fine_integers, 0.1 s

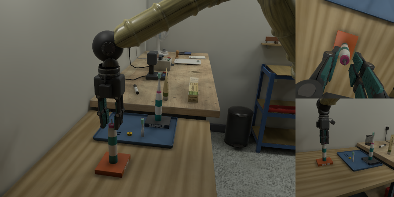R 848 -109 170, -1 0 -100, -96 27 1, 32. Camera 793 611 514, -7 -93 -35, -100 8 1
84819,-10864,16970,18969,-24942,-4,3169

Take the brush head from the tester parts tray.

84745,-10860,17591,18968,-24944,-10,3170
